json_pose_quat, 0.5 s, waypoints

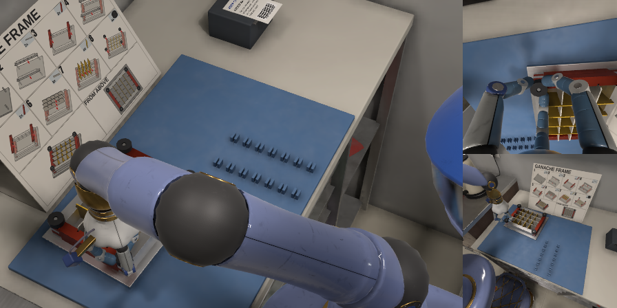R 483 55 870, -1 -1 -100, 80 -60 0, 23, tips 0 -20 146, 17 2 143, -13 16 145. Base. Camera 5 505 1912, 31 -55 -78, -88 -48 -2
{"arm": {"position": [0.483, 0.055, 0.870], "rotation": [0.002, 0.895, 0.447, -0.004], "gripper": 0.023, "thumb": [0.000, -0.020, 0.146], "index": [0.017, 0.002, 0.143], "middle": [-0.013, 0.016, 0.145]}, "base": [0.000, 0.000, 0.000]}

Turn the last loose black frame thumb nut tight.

{"arm": {"position": [0.481, 0.055, 0.871], "rotation": [0.002, 0.857, 0.516, -0.004], "gripper": 0.008, "thumb": [0.001, -0.010, 0.141], "index": [0.003, 0.005, 0.138], "middle": [-0.007, -0.002, 0.138]}}
